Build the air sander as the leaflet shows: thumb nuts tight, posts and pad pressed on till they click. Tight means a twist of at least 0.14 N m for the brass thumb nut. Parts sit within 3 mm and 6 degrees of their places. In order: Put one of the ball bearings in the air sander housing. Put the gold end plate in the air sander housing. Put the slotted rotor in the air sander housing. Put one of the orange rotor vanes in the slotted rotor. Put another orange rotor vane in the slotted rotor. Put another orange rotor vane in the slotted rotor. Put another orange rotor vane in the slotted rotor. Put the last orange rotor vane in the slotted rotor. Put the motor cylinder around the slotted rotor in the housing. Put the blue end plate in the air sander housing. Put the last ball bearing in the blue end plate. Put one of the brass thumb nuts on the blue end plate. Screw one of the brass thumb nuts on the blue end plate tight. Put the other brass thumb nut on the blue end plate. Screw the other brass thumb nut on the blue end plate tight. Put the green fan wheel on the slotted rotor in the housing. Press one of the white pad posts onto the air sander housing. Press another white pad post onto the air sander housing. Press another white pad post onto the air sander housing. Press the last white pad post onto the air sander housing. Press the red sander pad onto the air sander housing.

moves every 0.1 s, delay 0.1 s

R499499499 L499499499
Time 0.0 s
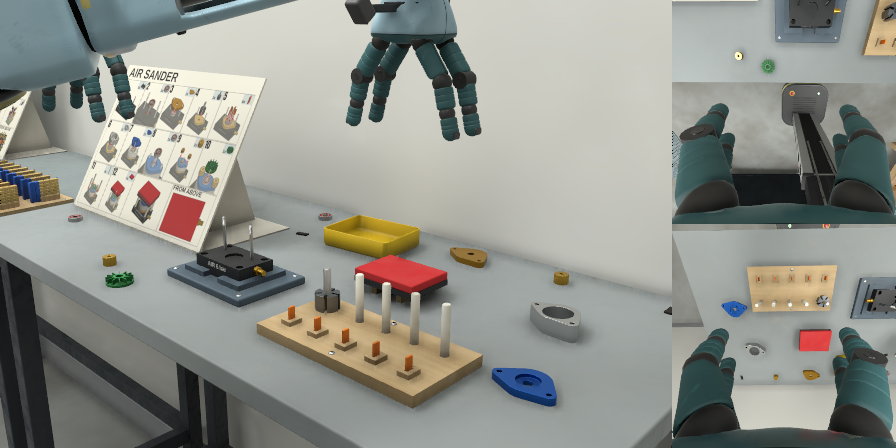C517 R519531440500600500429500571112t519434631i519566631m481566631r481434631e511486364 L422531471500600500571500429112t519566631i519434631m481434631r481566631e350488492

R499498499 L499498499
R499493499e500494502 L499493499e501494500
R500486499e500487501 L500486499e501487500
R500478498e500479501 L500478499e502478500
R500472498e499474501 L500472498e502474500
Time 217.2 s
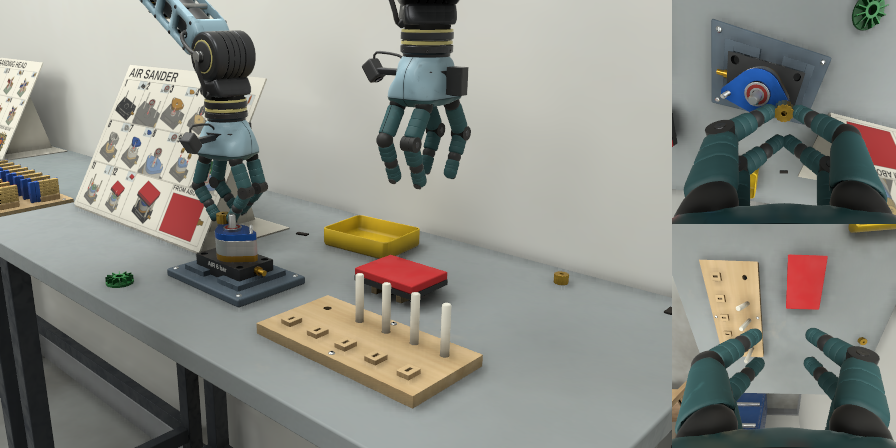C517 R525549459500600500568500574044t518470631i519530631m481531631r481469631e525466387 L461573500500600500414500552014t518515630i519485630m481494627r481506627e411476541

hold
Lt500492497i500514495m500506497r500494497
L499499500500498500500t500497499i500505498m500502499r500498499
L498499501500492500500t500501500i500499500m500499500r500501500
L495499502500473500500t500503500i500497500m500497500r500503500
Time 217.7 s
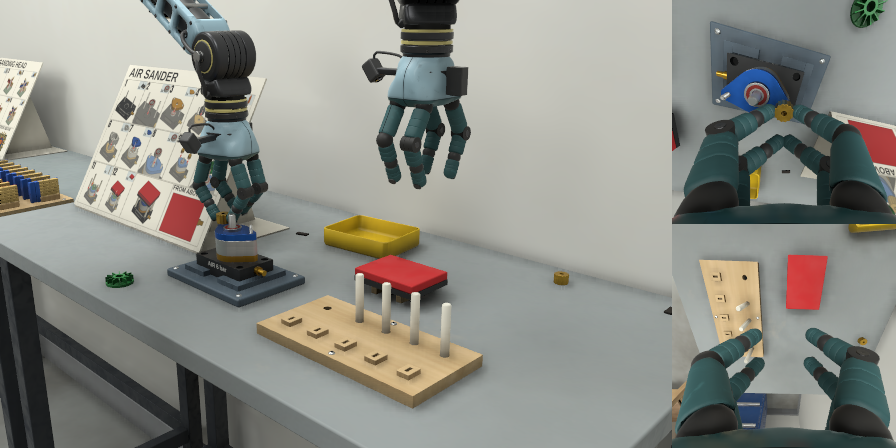C517 R525549459500600500568500574044t518470631i519530631m481531631r481469631e525466387 L461573500500600500414500551015t518516630i519484630m481493627r481506628e411476541

L491499503500451500500i500497500m500497500r500503500
L487500502500435500500
L486500499501427500500i500499500
L486500497501425499500m500495501r500505501
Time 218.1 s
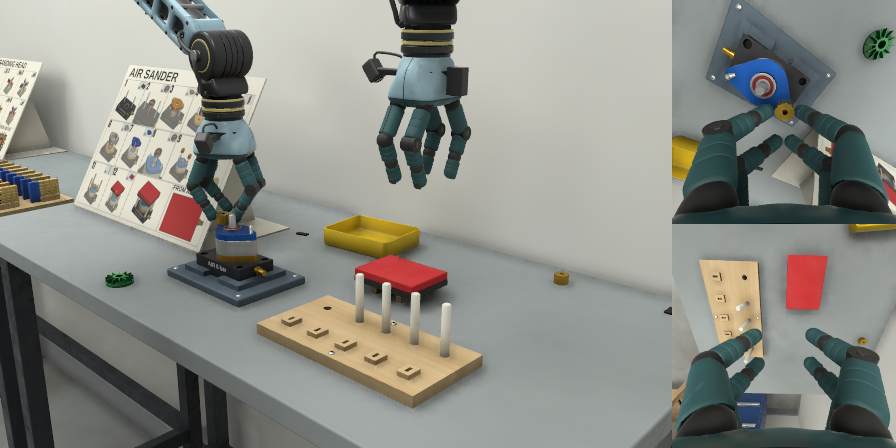C517 R525549459500600500568500574044t518470631i519530631m481531631r481469631e525466387 L458573501500600500400500501021t518518630i519481631m481490628r481509628e407479543

L487500494501424500500i500499500m500493502r500508502
L489500492501424499500t500501501m500492503r500509503
L492499490501424500500m500494502
L494500489501425500500t500501501m500495502r500505502
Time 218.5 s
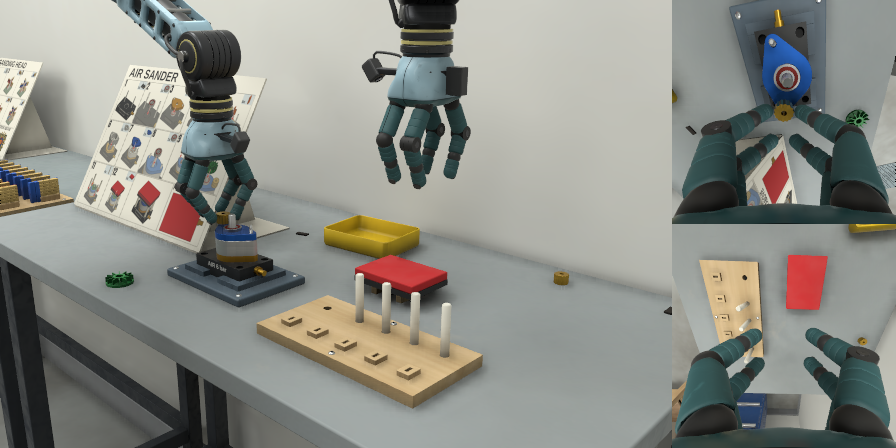C517 R525549459500600500568500574044t518470631i519530631m481531631r481469631e525466387 L455573499500600501433500426022t518519630i519481631m481484630r481516630e402485543

L495500489500429500500t500496500i500504500m500502501r500498501
L497500492500450499500
L498500497500478499500
L499500503500516499500t500498499i500504498m500504498r500496498
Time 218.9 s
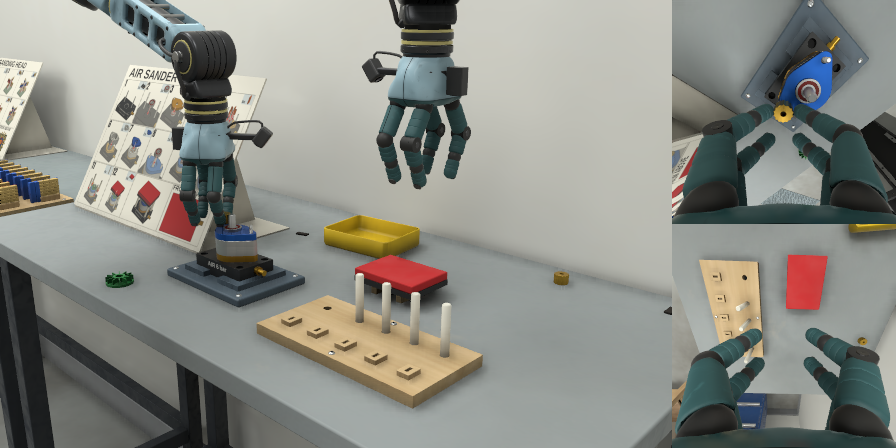C517 R525549459500600500568500574044t518470631i519530631m481531631r481469631e525466387 L454573496499600500499500400018t518516631i519482631m481484631r481516631e400490542

L500500507500546500500t500494498i500511496m500510496r500489496e507484504
L501499510500565500500t500489495i500518492m500516492r500483492
L504499510500573500500i500517493
L506499510500575500500t500488496i500518493m500510496r500489496
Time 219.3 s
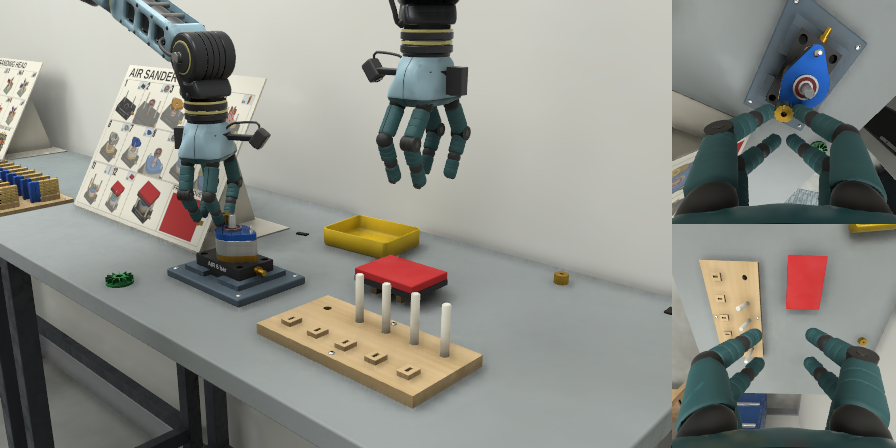C517 R525549459500600500568500574044t518470631i519530631m481531631r481469631e525466387 L454573498500600501453500412015t519515630i519484630m481494627r481506627e402484543

L508499508500576500500r500492497
L509499506499576500500
L510499504499575500500r500492496
L511499502500575500500t500490496i500516494m500506497r500494497
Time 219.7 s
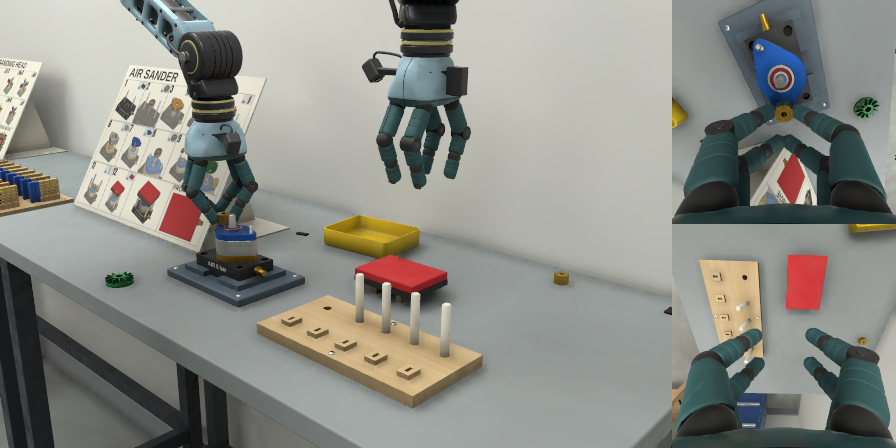C517 R525549459500600500568500574044t518470631i519530631m481531631r481469631e525466387 L457573501500600500403500477014t519515630i519484630m481494627r481506628e407479543

L510499499500571500500t500493497i500511496m500504498r500496498
L507499499500550500500t500498499i500504499m500501499r500499499
L502499499500522500500t500501500i500499500m500499500r500501500
L496499501500484500500t500503500i500497500m500497500r500503500
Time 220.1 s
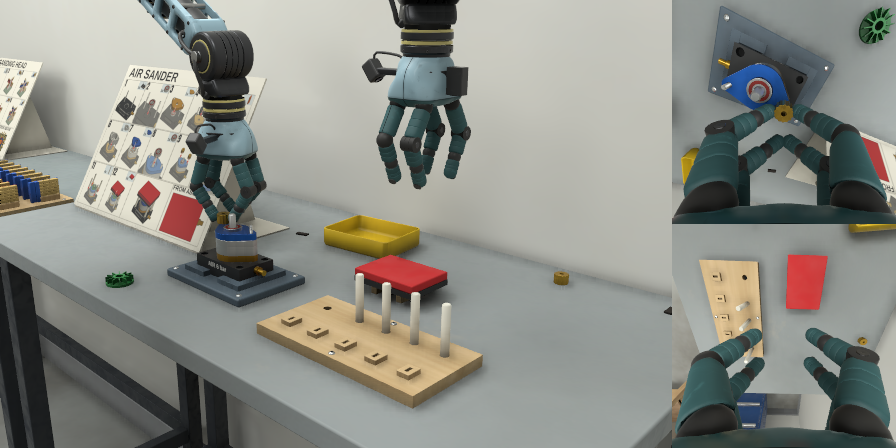C517 R525549459500600500568500574044t518470631i519530631m481531631r481469631e525466387 L460573501500600500411500546016t519516630i519484631m481493627r481506628e411476541

L491499502500454500500t500503500i500496500m500497500r500503500
L488500501500435500500m500497500
L487500499501428500500i500499500m500494501r500507501
L487500497501425500500m500493502r500508502
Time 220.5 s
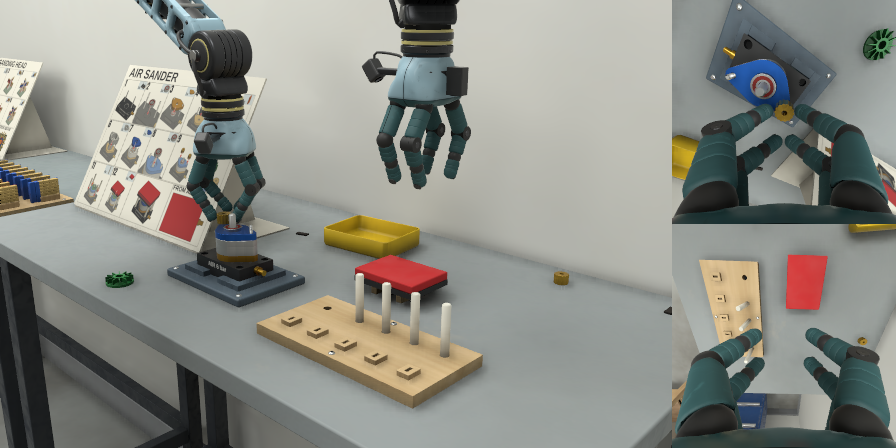C517 R525549459500600500568500574044t518470631i519530631m481531631r481469631e525466387 L458573501500600500400500501023t519519631i519480631m481490628r481509628e407479543

L487499495501425500500t500501500m500492502r500508502
L489499492501424499500m500494502r500506502
L491500490501424499500m500496502r500504502
L493500489500424499500r500503501
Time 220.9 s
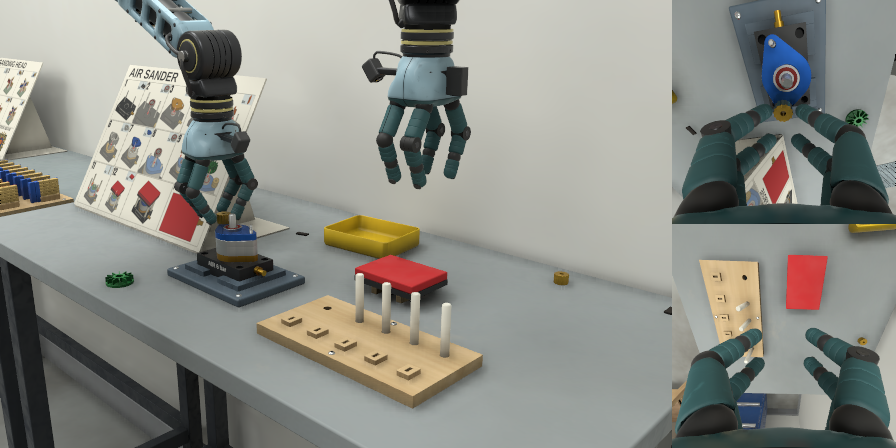C517 R525549459500600500568500574044t518470631i519530631m481531631r481469631e525466387 L455573499499600501433500426023t519520631i519480631m481482630r481518630e403484543

L495500489500429500500t500496500i500504500m500503501r500497501
L497500492500450500500
L498500496500478500500i500504500
L499500502500516500500t500500499i500503499m500502499r500498499
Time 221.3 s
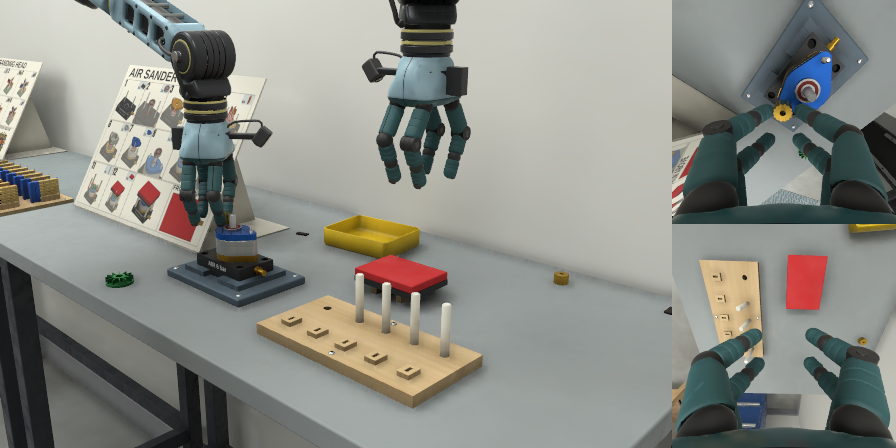C517 R525549459500600500568500574044t518470631i519530631m481531631r481469631e525466387 L454573496499600500499500400018t519517631i519482631m481484631r481516631e400489542

L500500507500546500500t500496498i500510496m500509496r500491496
L502499510500565500500t500491496i500517493m500515493r500485493
L504499510500573500500t500490496i500518492m500516493r500485493
L506499509499575500500t500490497i500518493r500488495
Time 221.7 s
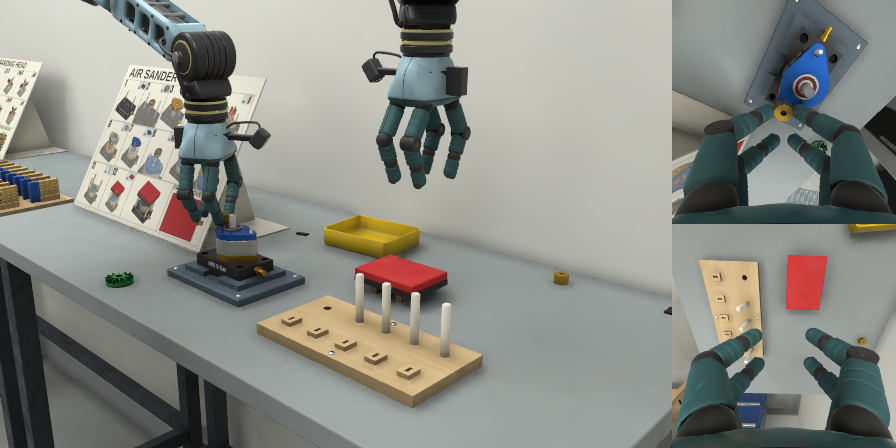C517 R525549459500600500568500574044t518470631i519530631m481531631r481469631e525466387 L454573499499600501453500412014t519515629i519484630m481493627r481507627e402485543

L508499507499576500500
L509499505499576500500i500518493r500492497
L510499503499576500500
L511499500500576500500t500490496r500492496
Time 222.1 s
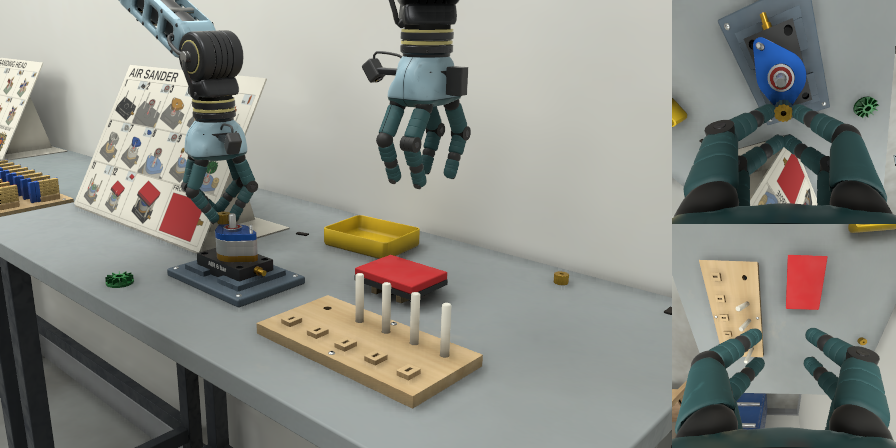C517 R525549459500600500568500574044t518470631i519530631m481531631r481469631e525466387 L457573501500600500403500477014t519515630i519484630m481494627r481506627e407479543

L510499498500572500500
L507499497500552500500
L503499498500529500500
hold
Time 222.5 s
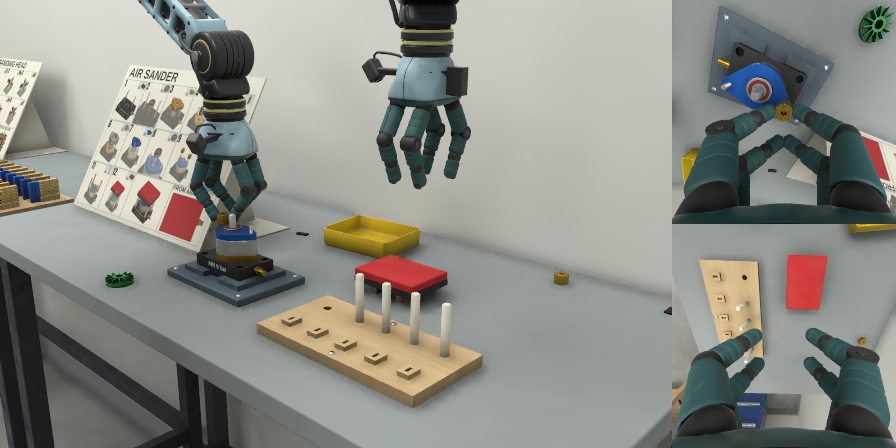C517 R525549459500600500568500574044t518470631i519530631m481531631r481469631e525466387 L461573501500600500412500548014t519515630i519485630m481494627r481506627e411476541

Lt500492497i500515494m500506498r500495498
Lt500496499i500509497m500500501r500501500
Lt500497499i500507498m500498501r500502501
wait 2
L497499500
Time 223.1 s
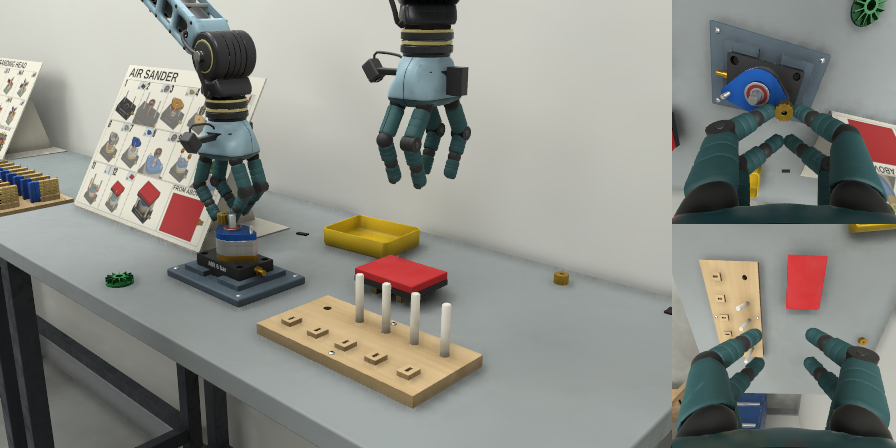C517 R525549459500600500568500574044t518470631i519530631m481531631r481469631e525466387 L461573501500600500415500552015t519515630i519484631m481492628r481508628e411476541

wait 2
Lt499495499i500509497m500501500r500499500
Lt499494498i500511496m500503499r500497499
Lt500493498i500513495m500505498r500495498
Lt500493497i500514494m500506497r500495497
L498499500500499500500t500496499i500507498m500502499r500498499
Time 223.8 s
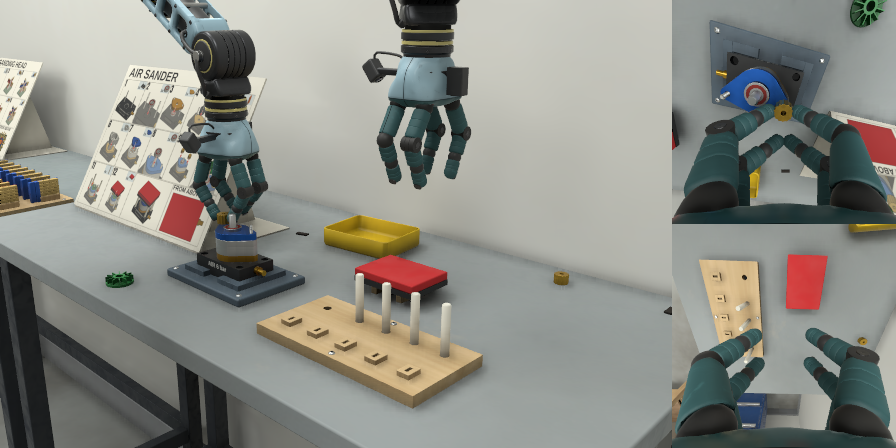C517 R525549459500600500568500574044t518470631i519530631m481531631r481469631e525466387 L461573501500600500415500552014t519515630i519484631m481493628r481506628e411476541

L498500500500497500500t500501500i500499500m500499500r500501500
L496500501500484500500t500503500i500498500m500497501r500503501
L493500502500462500500t500504500i500496500m500495501r500505501
L489500502500442500500
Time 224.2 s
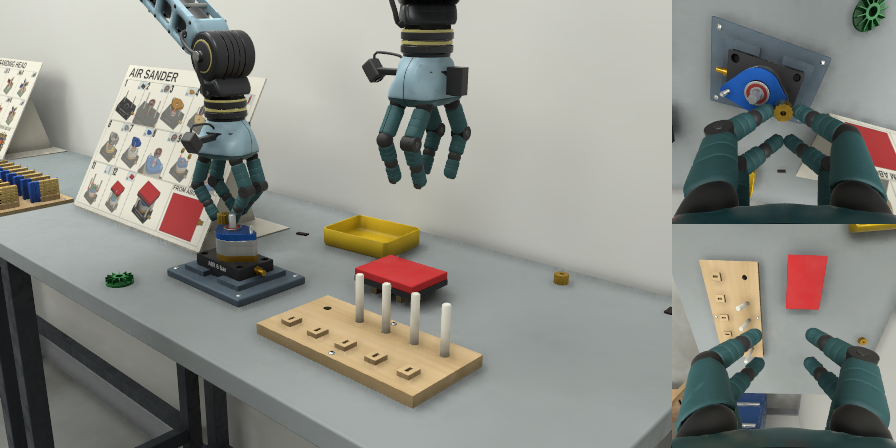C517 R525549459500600500568500574044t518470631i519530631m481531631r481469631e525466387 L460573501500600500407500538020t518517630i519481631m481491628r481509628e410477542

L487500500500430499500t500501500
L486500498500426499500t500501500m500494501r500506501e487511504
L487500496501425499500t500501501m500493502r500507502
L489500494501425500500m500493502r500507502
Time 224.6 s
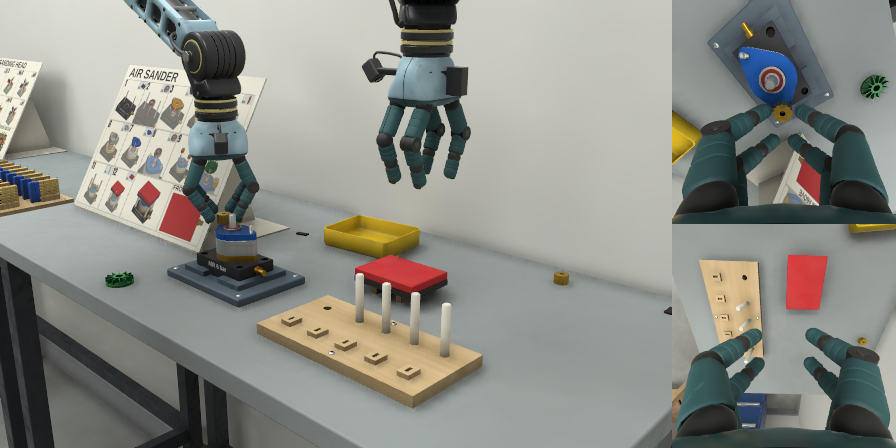C517 R525549459500600500568500574044t518470631i519530631m481531631r481469631e525466387 L456573501500600500408500460024t518519630i519479631m481485629r481515629e405480543

L490499491501424500500i500501500
L492499490500424500500m500497501r500503501
L494500488500424499500
L497500490500438499500t500498500i500502500m500501500r500499500
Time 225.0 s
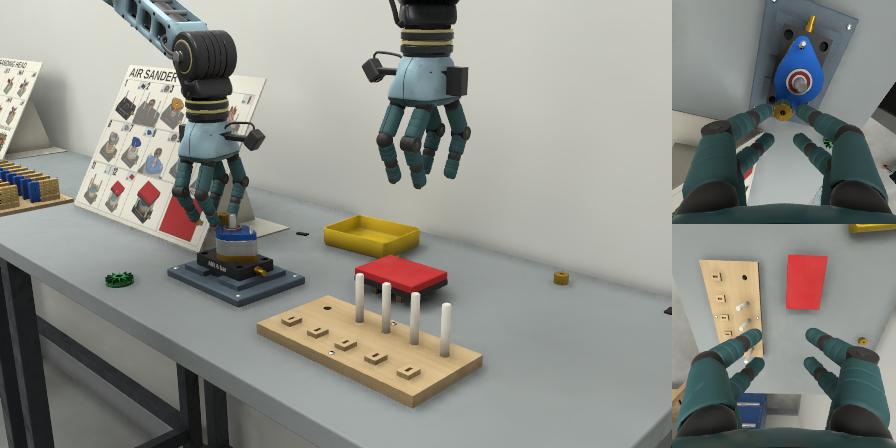C517 R525549459500600500568500574044t518470631i519530631m481531631r481469631e525466387 L454573498499600500470500405024t518520631i519480631m481481631r481519631e402486543

L498500494t500494498i500509497m500508497r500492497
L499500500500498500500t500498499i500503499m500503499r500497499
L499500505500533500500t500494498i500510497m500509497r500491497
L500500508500557500500t500491497i500516494m500513495r500487495
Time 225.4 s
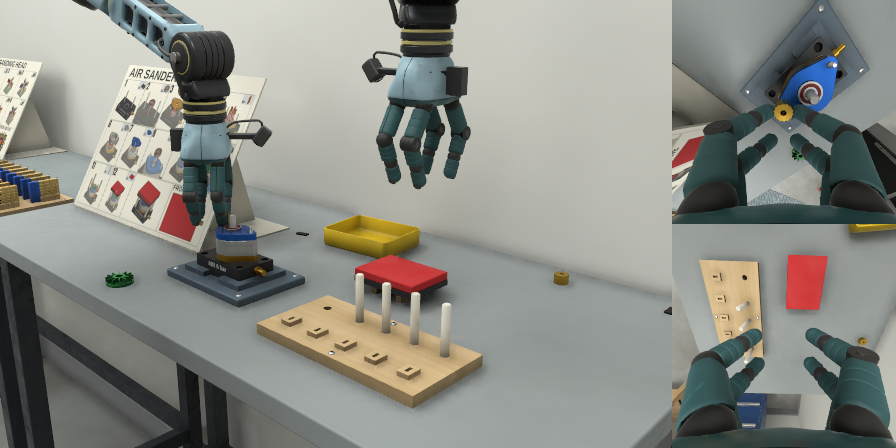C517 R525549459500600500568500574044t518470631i519530631m481531631r481469631e525466387 L454573497499600500489500401017t518516630i519483630m481486629r481514629e401488543

L503499510500570500500t500489496i500519493m500515494r500484494
L505499510500574500500t500489496i500519492m500512495
L507499508500576500500m500508497
L509499506499576500500
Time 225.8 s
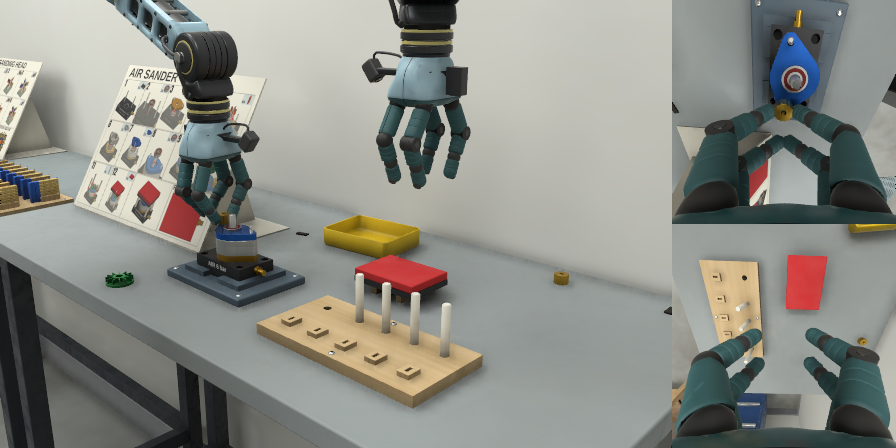C517 R525549459500600500568500574044t518470631i519530631m481531631r481469631e525466387 L455573500500600501421501439014t518514630i519484630m481494627r481506627e404482544

L510499504499576500500
L511499501500576500500
L511499499500576500500
L508499497500562500500t500495498i500510496m500504498r500496498
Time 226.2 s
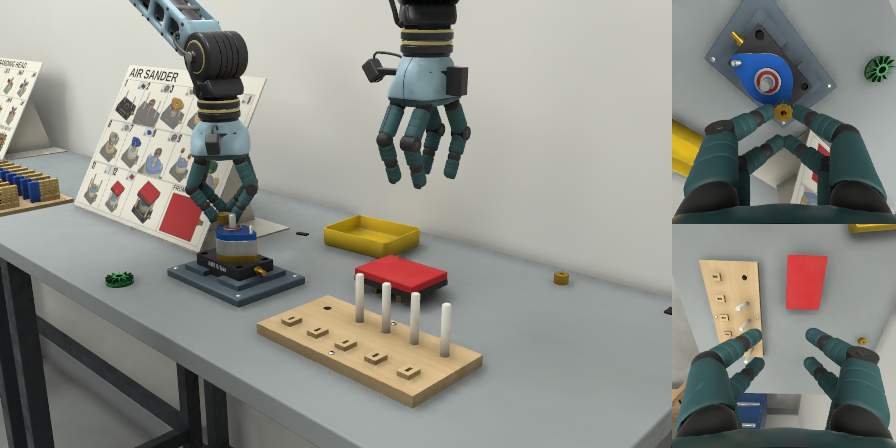C517 R525549459500600500568500574044t518470631i519530631m481531631r481469631e525466387 L459573501501600500402501519014t518515630i519484630m481494627r481506627e409477542

L504499498t500499500i500499500m500499500r500499500
L499499500500502500500t500502500i500498500m500498500r500502500
L493499502500467500500t500503500i500497500m500497500r500503500
L489499502500443500500
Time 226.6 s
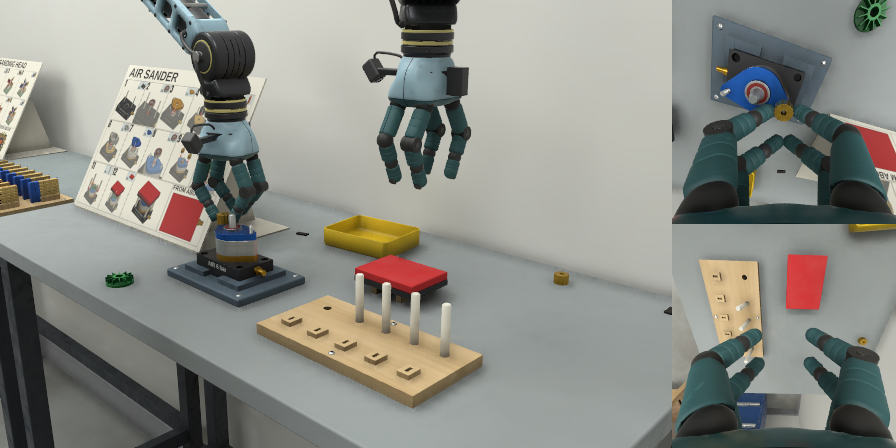C517 R525549459500600500568500574044t518470631i519530631m481531631r481469631e525466387 L460573501500600500408500538019t518517630i519482631m481492627r481508627e410476542

L487499500501430500500t500501500
L486500498501426500500m500496501r500505501
L488500496501425500500m500494502r500506502
L488500493501424499500t500501501m500493503r500507503
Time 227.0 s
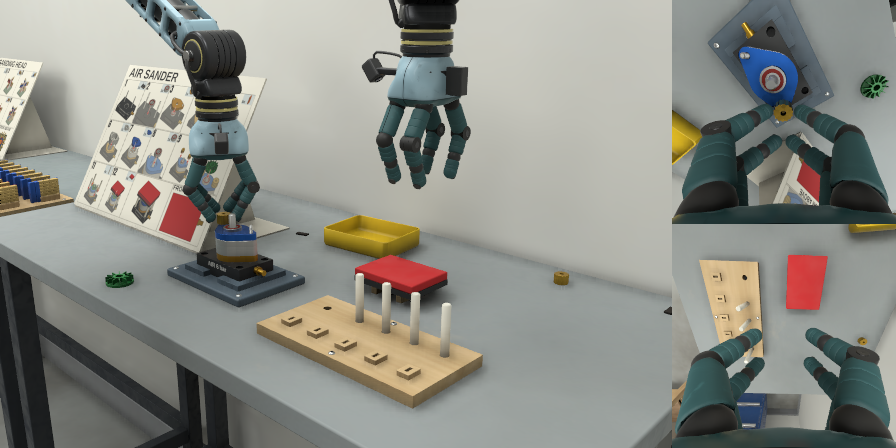C517 R525549459500600500568500574044t518470631i519530631m481531631r481469631e525466387 L456573501500600500408500460021t518518630i519481630m481488628r481512628e405480543

L490500491501424499500m500494502r500506502
L492500490501424499500t500502501i500499501m500495502r500505502
L494500489500425499500m500496501r500504501
L497500490500438500500t500496500i500504500m500502501r500498501
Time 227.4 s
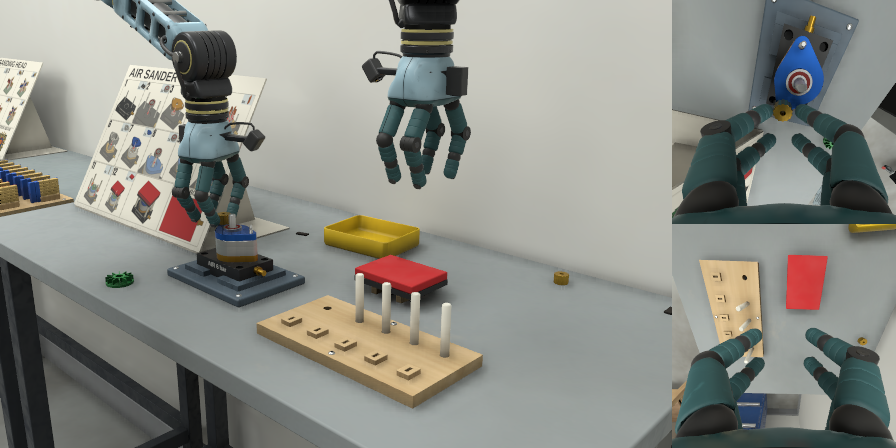C517 R525549459500600500568500574044t518470631i519530631m481531631r481469631e525466387 L454573498499600501470501405023t518520631i519480631m481482630r481518630e401486543

L498500494500463500500t500499500i500501500m500500501r500500501
L499500500500498500500t500495499i500507498m500506499r500494499
L499499505500532500500t500491497i500514495m500513495r500487495
L500499509500557500500t500487495i500520492m500519492r500481492
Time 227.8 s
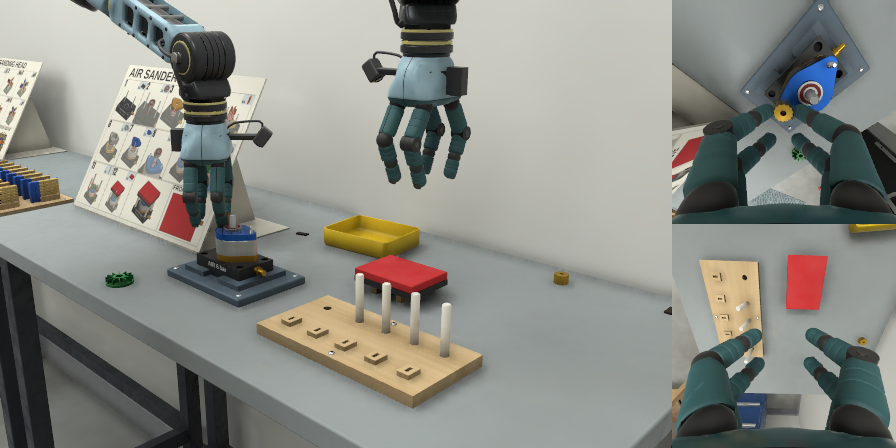C517 R525549459500600500568500574044t518470631i519530631m481531631r481469631e525466387 L454573497499600501489500401016t518516631i519483631m481487630r481513630e401488542

L503499510500570500500
L505499510499574500500t500488495i500519492r500490496
L507499508499575500500t500489496i500518493m500507497r500492497
L509499507499576500500t500490496i500517493r500493497
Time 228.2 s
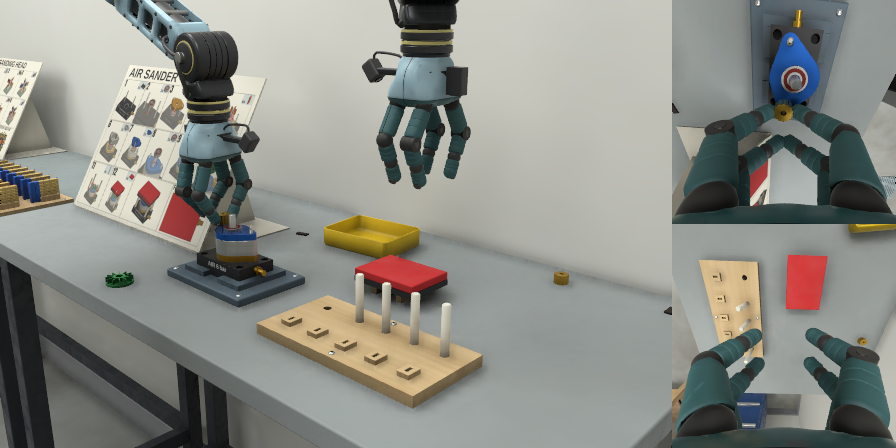C517 R525549459500600500568500574044t518470631i519530631m481531631r481469631e525466387 L455573500500600500421500438014t519515630i519484630m481494627r481506627e404482543

L510499504499576500500t500491497i500516494m500506498r500494498e517481497
L511499502500576500500i500515494m500505498r500495498
L511499499500576500500t500492498i500514495m500504499r500496499
L509499498500563500500t500493498i500513496m500503499r500497499
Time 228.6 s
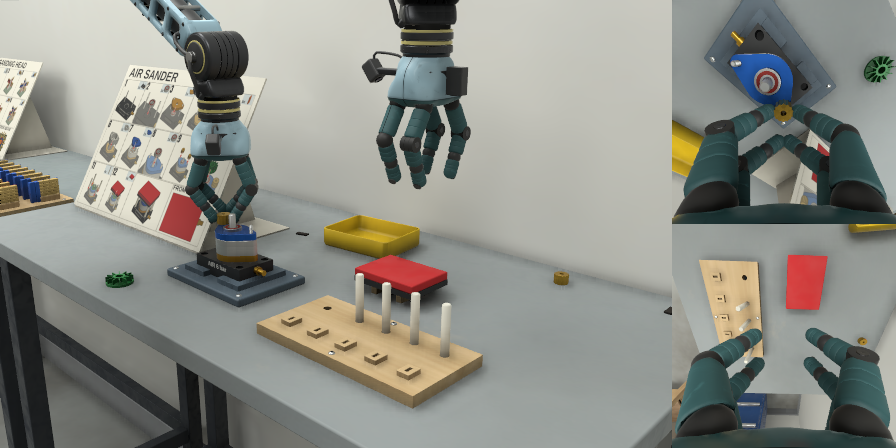C517 R525549459500600500568500574044t518470631i519530631m481531631r481469631e525466387 L459573501500600500402500519015t519515631i519484631m481494628r481506628e409477542

L505499498500540500500t500493498i500511496m500502499r500499499
L501499499t500495498i500509497m500499500r500501500
Lt500496499i500506498m500497501r500503501
Lt500497499i500505498m500496501r500504501
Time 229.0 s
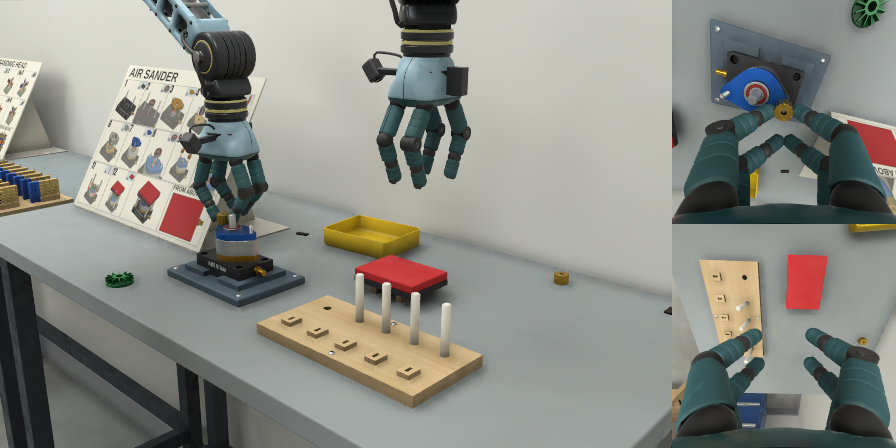C517 R525549459500600500568500574044t518470631i519530631m481531631r481469631e525466387 L461573501500600500414500552015t519515631i519484631m481492628r481508628e412475541

Lm500496501
Lt500498499i500504499m500498501
L498499500500498500500t500499500i500501500m500501500r500499500
L498500500500493500500t500501500i500499500
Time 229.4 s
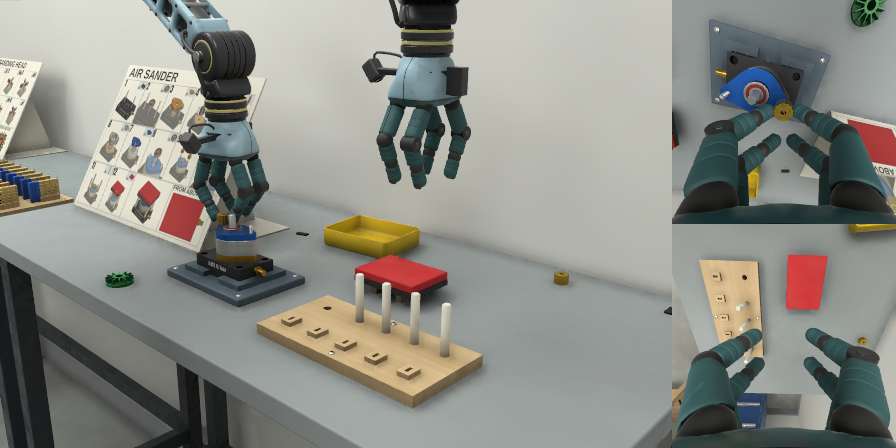C517 R525549459500600500568500574044t518470631i519530631m481531631r481469631e525466387 L461573501500600500414500551017t519516631i519483631m481489629r481511629e411475541

L494500501500473500500t500503500i500497500m500499500r500501500
L491500501500452500500t500504500i500496500m500497500r500503500
L488500501500435500500i500497500
L487499499500427499500i500499500m500494501r500506501
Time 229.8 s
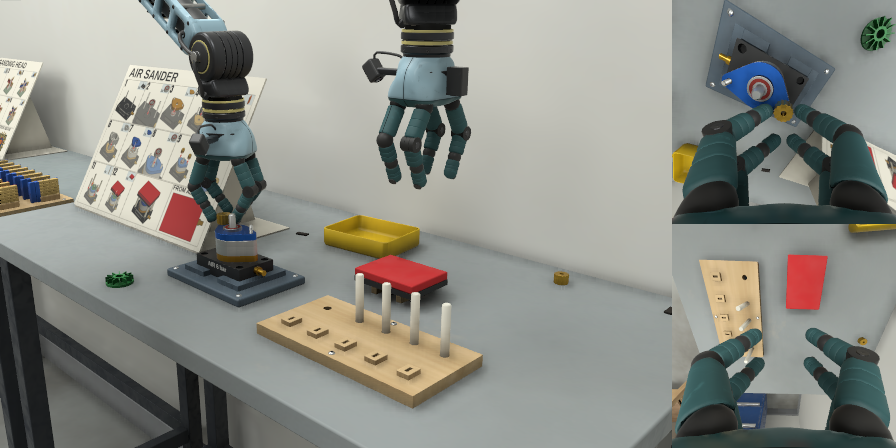C517 R525549459500600500568500574044t518470631i519530631m481531631r481469631e525466387 L459573501500600500401500512024t519520631i519479631m481488629r481512629e409477542

L486499497501425499500m500494501r500507501
L488499494501424499500m500494502r500506502
L489500492501424500500m500495501r500505501
L491500490500424500500m500497501r500503501
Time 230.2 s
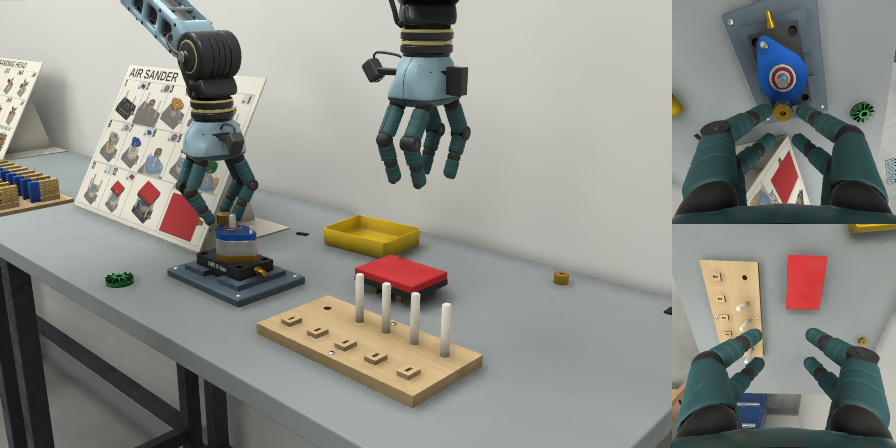C517 R525549459500600500568500574044t518470631i519530631m481531631r481469631e525466387 L455573500500600501426500433025t519520631i519479631m481482631r481518631e404482543

L493500490500425500500
L496500490501429499500t500495500i500505500m500504501r500496501
L497500492501450499500t500496499i500505499m500504499r500495499
L498500496500478500500t500496500i500505500m500504500r500496500
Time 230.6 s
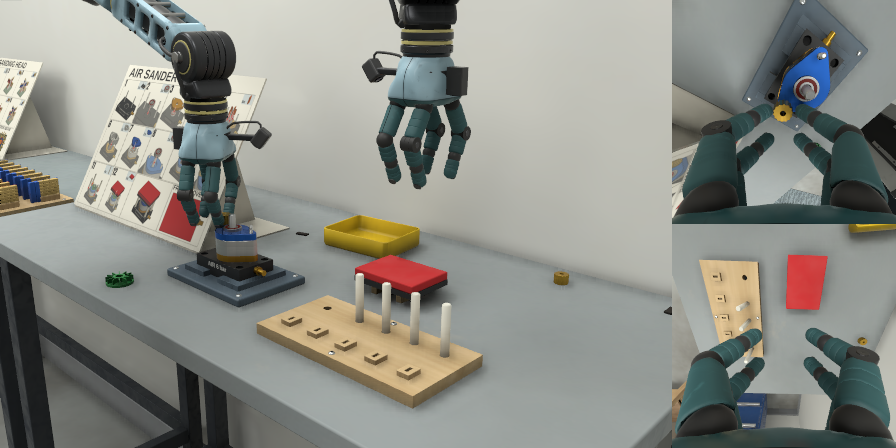C517 R525549459500600500568500574044t518470631i519530631m481531631r481469631e525466387 L454573496499600501495501400019t519517631i519482631m481483631r481517631e401488542

L499500502500516500500t500496499i500507498m500506498r500494498
L500500507499546500500t500492497i500514495m500512495r500488495
L502499510500565500500t500488495i500520491m500518492r500483492
L504499510499573500500t500490495i500518492m500513494r500487494
